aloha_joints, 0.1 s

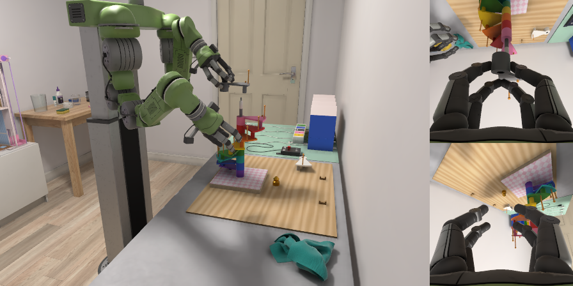R joints 36 -22 86 55 106 -143 -103, 497 -284 1012, 41 58 -71, -82 57 0, 44, tips 18 -30 147, 18 30 146, -18 29 146, -18 -30 147. L joints -55 -12 89 75 29 -151 -5, 434 -87 1170, 69 -10 -72, 15 99 0, 23, tips 19 18 146, 18 -21 146, -18 -5 146, -18 5 146. Torso joints 684. Base. Camera 762 -1156 1310, -32 89 -31, 94 33 -1
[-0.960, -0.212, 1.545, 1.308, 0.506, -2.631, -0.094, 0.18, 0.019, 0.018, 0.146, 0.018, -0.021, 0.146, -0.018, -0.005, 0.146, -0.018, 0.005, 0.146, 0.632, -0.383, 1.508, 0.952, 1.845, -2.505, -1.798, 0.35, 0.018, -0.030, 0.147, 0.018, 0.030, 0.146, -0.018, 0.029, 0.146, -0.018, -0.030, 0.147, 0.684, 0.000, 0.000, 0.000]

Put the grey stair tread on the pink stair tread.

[-0.910, -0.009, 1.471, 1.099, 0.369, -2.597, 0.012, 0.07, 0.019, -0.004, 0.136, 0.018, 0.011, 0.130, -0.018, 0.028, 0.124, -0.018, -0.028, 0.125, 0.633, -0.384, 1.511, 0.951, 1.847, -2.507, -1.796, 0.35, 0.018, -0.030, 0.147, 0.018, 0.031, 0.147, -0.018, 0.029, 0.146, -0.018, -0.030, 0.146, 0.684, 0.000, 0.000, 0.000]
